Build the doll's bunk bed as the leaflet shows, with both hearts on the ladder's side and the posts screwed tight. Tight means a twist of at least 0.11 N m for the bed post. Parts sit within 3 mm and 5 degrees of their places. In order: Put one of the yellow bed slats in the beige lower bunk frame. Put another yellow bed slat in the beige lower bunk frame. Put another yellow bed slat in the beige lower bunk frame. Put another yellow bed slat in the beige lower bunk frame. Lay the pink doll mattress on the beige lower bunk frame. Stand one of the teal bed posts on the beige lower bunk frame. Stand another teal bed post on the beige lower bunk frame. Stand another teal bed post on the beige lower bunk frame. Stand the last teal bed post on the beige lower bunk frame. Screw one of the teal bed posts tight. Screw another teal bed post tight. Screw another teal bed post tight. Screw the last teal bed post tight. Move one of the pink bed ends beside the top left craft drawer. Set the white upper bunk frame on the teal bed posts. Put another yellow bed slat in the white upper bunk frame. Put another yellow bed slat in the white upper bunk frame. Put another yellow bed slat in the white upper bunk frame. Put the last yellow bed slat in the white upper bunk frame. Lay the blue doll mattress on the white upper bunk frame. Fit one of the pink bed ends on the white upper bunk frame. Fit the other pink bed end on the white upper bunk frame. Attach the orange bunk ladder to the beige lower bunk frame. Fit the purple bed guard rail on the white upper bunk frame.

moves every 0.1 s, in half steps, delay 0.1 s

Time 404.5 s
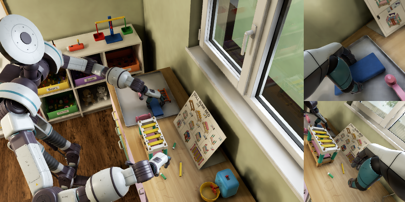C546 R493825442508599512563486577039t522528653i533588654m509588654e368801393 L486886618500600502404500472072t522488653i534395655m509395654e363828671

Lt500497500i500501500m500501500
Lt500488500i500504500m500503500
Lt501480499i499506500m500506499
L503490495t501480498i499508499m500508498
L507474486t501480498i499510499m500510498e514494497
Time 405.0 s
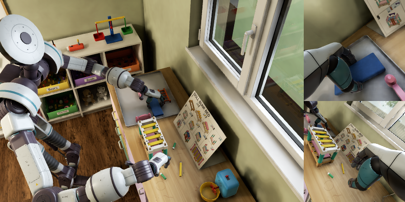C546 R493825442508599512563486577039t522528653i533588654m509588654e368801393 L486886618500600502404500472069t521486653i534396655m509396655e363828671

L515456468e528496487
L522444447500498500500e543500473
L530436429
L534430418
L534432410502500500500
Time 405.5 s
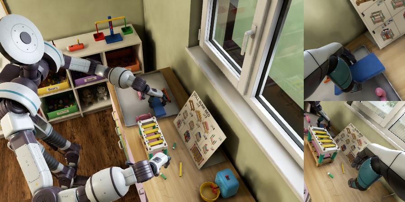C546 R493825442508599512563486577039t522528653i533588654m509588654e368800393 L491873607500600501404500471068t521486653i534397654m509397654e371828667

L531432408
L527428409
L523428410e567494438
L517428407e565492439
L511428409e563490437
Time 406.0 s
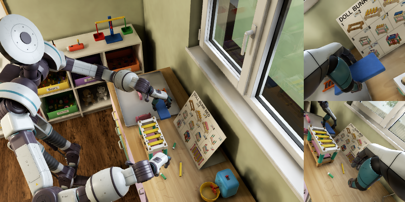C546 R493825442508599512563486577039t522528653i533588654m509588654e368800393 L498856584500600502404501471068t521486653i534397654m509397654e387830651

L502430407e558492434
L496430406e554490433
L487436404e549492430
L478446400e542494428
L469462398500500500500e534500428
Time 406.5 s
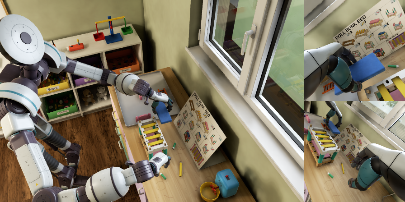C546 R493825442508599512563486577039t522528653i533588654m509588654e368800393 L498839561500600502404501471068t521486653i534397654m509397654e401827635

L460474396e526504428
L454490396e517510428
L450500397500498500500e511514427
L453512408e502516434
L459520424e495516446
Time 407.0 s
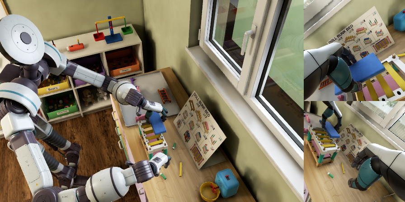C546 R493825442508599512563486577039t522528653i533588654m509588654e368801393 L488836535501600502405501470068t521486653i534397654m509397654e407829617

L471526447e492514465
L481526472
L491518488
L499508496
hold
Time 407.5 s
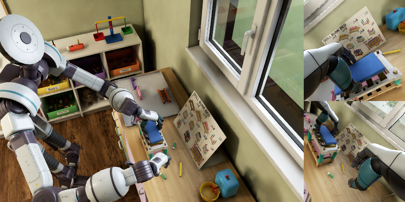C546 R493825442508599512563486577039t522528653i533588654m509588654e368800393 L482841525501600502405501470068t521486653i534397654m509397654e406832608

hold
hold
L498504500
L498510500
L498516499
L500520498500498500500
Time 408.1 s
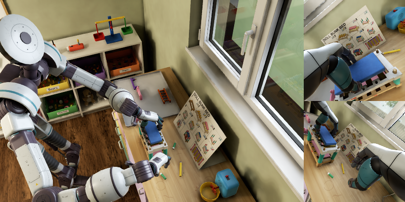C546 R493825442508599512563486577039t522528653i533588654m509588654e368800393 L482842525501600502405501470068t521486653i534397654m509397654e405833608

L500522498
L500520500
L500514500
L500510500
hold
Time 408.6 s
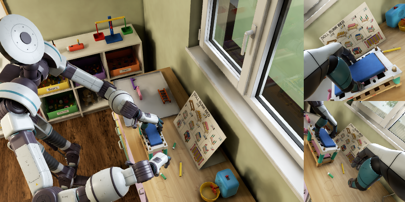C546 R493825442508599512563486577039t522528653i533588654m509588654e368800393 L482847525501600502405501469068t521486653i534397654m509397654e403835608

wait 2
Lt501490499i500505500m500505499
Lt501500500i500501500m500501500
Lt500501500i500499500m500499500
hold
Lt499500500i500499500m500499500
Lt500501500i500499500m500499500
Lt500505500i500495500m500495500
Lt500509500i500492500m500491500
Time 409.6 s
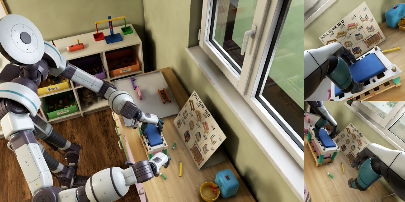C546 R493825442508599512563486577039t522528653i533588654m509588654e368800393 L482847525500600502405501469073t522488653i534394654m509394654e403835608

Lt500510500i500494500m500494500
Lt500508500i500498500m500498500
Lt500502500
Lt500498500
L499492502m500501500
L499478504500502500500
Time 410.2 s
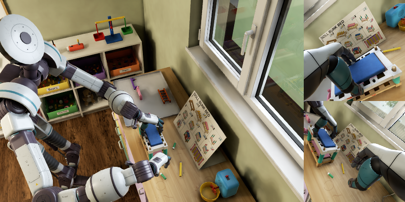C546 R493825442508599512563486577039t522528653i533588654m509588654e368800393 L482847525501600502405501469089t521498653i534388654m509388654e403835608

L497464515500512500500
L493462532500524500500
L487468557500536500500e495482588
L482478577499550502500
L480486589499560502500
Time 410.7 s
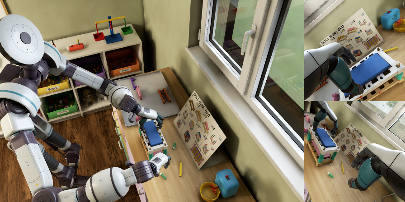C546 R493825441508599512563485577039t522528653i533588654m509588654e368800393 L480840531501600502401502483087t522496653i534388654m509389654e403832617

L479492593499564502500
L478498594499566502500
L476502594497566503500
L478512594497564503500e440450634
L477524592497564503500
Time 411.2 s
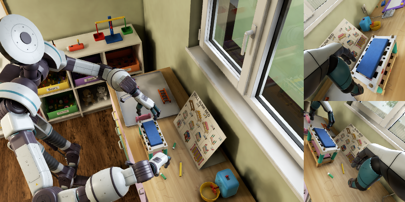C546 R493825442508599512563485577039t522528653i533588654m509588654e368800393 L475838553501600502407500536087t522496653i534388654m509389654e393825651

L478542588497560503500
L479562581497556505500
L480580577499554504500
L483592572499552502500
L484594570499548502500
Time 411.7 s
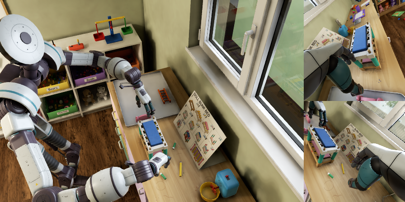C546 R492825442508599512563485577039t522528653i533588654m509588654e368801393 L469849574500600502437498577087t522496653i534388654m509389654e379814675

L483590564499544502500
L487570555499536502500
L489550538499524502500
L495528522500514502500
hold
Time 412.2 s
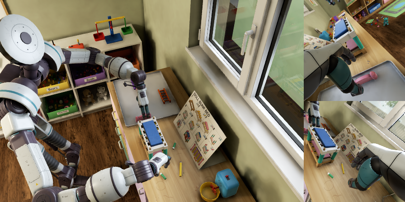C546 R493825442508599512563486577039t522528653i533588654m509588654e368801393 L465868588499600501466499594087t522496653i534388654m509389654e371812681

L500504502
hold
hold
Lt500499500i500502500m500502500
Lt500495500i500506500m500505500
L500502500t500492500i500509500m500508500
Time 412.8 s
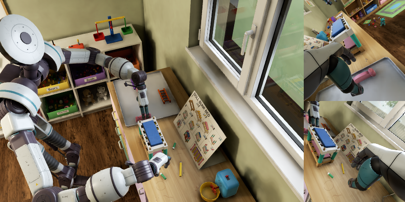C546 R493825442508599512563486577039t522528653i533588654m509588654e368801393 L465870589498600501469498595086t522496653i534389654m509389654e372812680

Lt500489500i500511500m500510500
Lt500489500i500511500m500511500
Lt500490500i500511500m500512500
Lt500491500i500511500m500512500
Lt500491500i500511500m500511500
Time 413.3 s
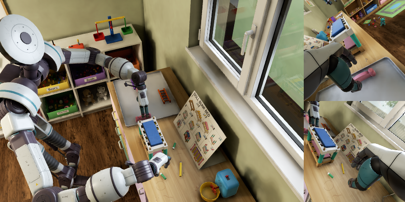C546 R493825442508599512563486577039t522528653i533588654m509588654e368801393 L465870589498600501469498595057t522482653i534404655m509404654e371812680

Lt500491500i500505500m500505500
Lt500501500i500501500m501500500
Lt500497499i500503499m500503499
Lt499500500i500501500m500502500
Lt500495500i500502500
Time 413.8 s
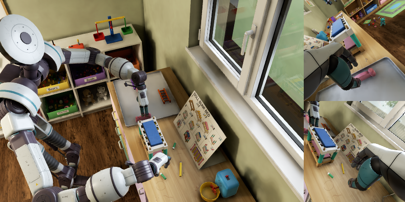C546 R493825442508599512563486577039t522528653i533588654m509588654e368801393 L465870589498600501469498595041t522475653i534413654m509413654e371812680

Lt500497500
Lt501490498i499505499m500505499
Lt500498500i500500501m500501500
Lt500495500i500502500m500502500
Lt499503501i500498501m500497501
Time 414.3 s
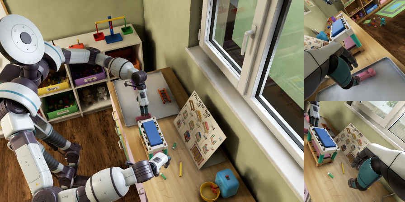C546 R493825442508599512563486577039t522528653i533588654m509588654e368801393 L465870589498600501469498595028t522466652i533417654m509417654e371812680

Li500499500
Lm500498500
L500502500
hold
hold
hold
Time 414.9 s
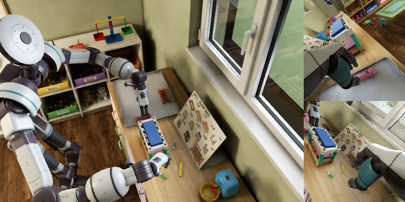C546 R493825442508599512563486577039t522528653i533588654m509588654e368801393 L465870589498600501469498595033t521469653i533415655m509415654e371812680

hold
L500502500
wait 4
L500502498
hold
L500504500
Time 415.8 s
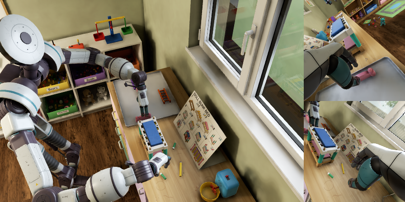C546 R493825442508599512563486577039t522528653i533588654m509588654e368801393 L465871589498600501469498595033t521469653i533415655m509415654e371813680

L499512502
L499522502
L498536500
L498542500
L498542500
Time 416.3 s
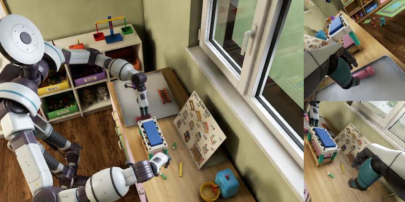C546 R493825442508599512563486577039t522528653i533588654m509588654e368801393 L465875589498600501469498595033t521469653i533415655m509415654e371814680

L499534502
L500522502
L498514500
L500506500
hold
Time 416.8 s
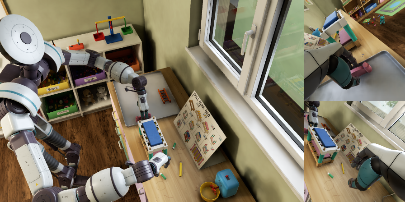C546 R493825442508599512563486577039t522528653i533588654m509588654e368801393 L464882590498600501469498595033t521469653i533415655m509415654e370817678

hold
hold
Lt500496500i500504500m500503500
Lt500495500i500506500m500505500
Lt500495500i500506500
Lt500496500i500506500m500505500
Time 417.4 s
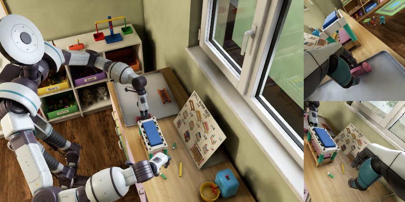C546 R493825442508599512563486577039t522528653i533588654m509588654e368801393 L464883590498600501469498595026t522465653i534420655m509418654e370817678

Lt500496500i500506500m500505500
Lt500496500i500506500m500505500
Lt500496500i500506500m500505500
Lt500496500i500506500m500505500
Lt500496500i500506500m500505500
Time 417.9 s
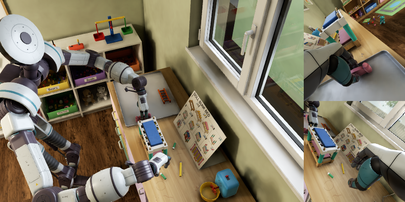C546 R493825442508599512563486577039t522528653i533588654m509588654e368801393 L464883590498600501469498595012t522459653i534428655m509425655e370817678

Lt499500500i500502499m500505500
Lm500505500
Lt500492497i499506498m500503498
Lt502477493i498512497m499507496
Lt504466487i497517494m499512493
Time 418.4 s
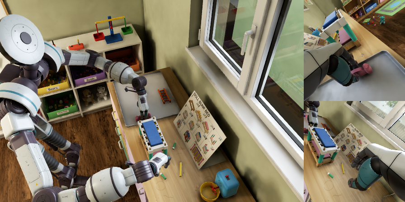C546 R493825442508599512563486577039t522528653i533588654m509588654e368801393 L464883590498600501469498595008t521459653i534431655m509430655e370817678

L501490496t505464485i496518492m499515492
L503470489
L508444473m498516492
L513424460
L515412445
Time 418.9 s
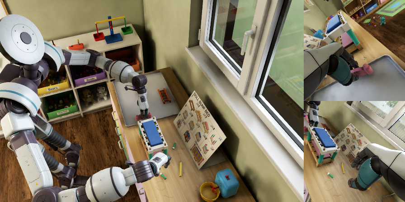C546 R493825442508599512563486577039t522528653i533588654m509588654e368801393 L465876586498600501469498595005t521457653i534432655m510430654e371816678

L518406438
L519402434
L521402433
L521402433
L521402435
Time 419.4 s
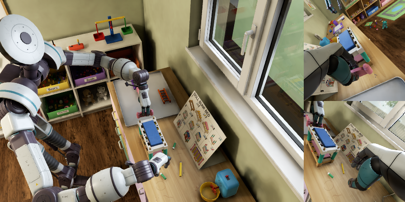C546 R493825442508599512563486577039t522528653i533588654m509588654e368800393 L470852571498600501469498595005t521457653i534432655m510430654e383814671

L520408431
L521420425
L524440414498502500500
L528460405
L530482396
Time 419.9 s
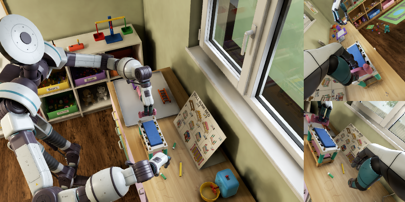C546 R493825442508599512563486577039t522528653i533588654m509588654e368800393 L476833552498600501470499595005t521457653i534432655m510430654e400811659

L531494390e557500414
L530502386t506466485
L530502386
L528504386
L530504386
